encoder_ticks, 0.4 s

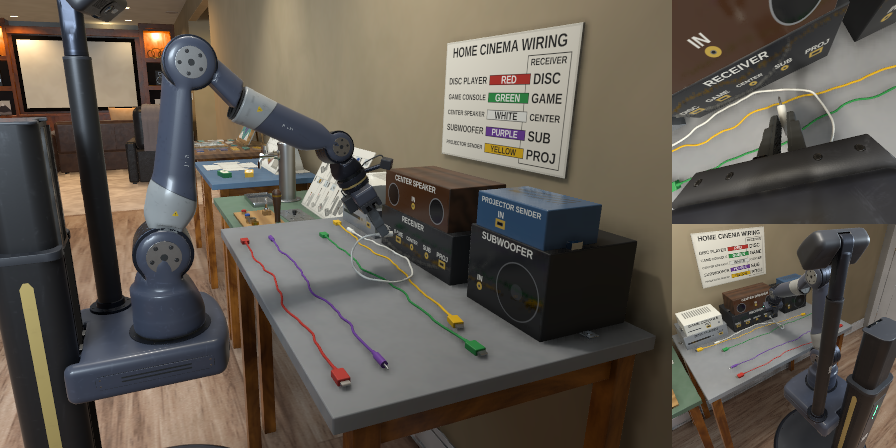R joints 1 17 98 -8 35 14, 541 -28 106, 49 -9 -87, -17 -98 1, 11. Torso joints 378. Base. Camera 32 -1000 420, 36 89 -26, 93 -38 -1
2062,2245,3162,1958,2451,2207,11,378,0,0,2048

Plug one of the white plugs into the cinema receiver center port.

2025,2339,3146,2009,2365,2113,0,378,0,0,2048
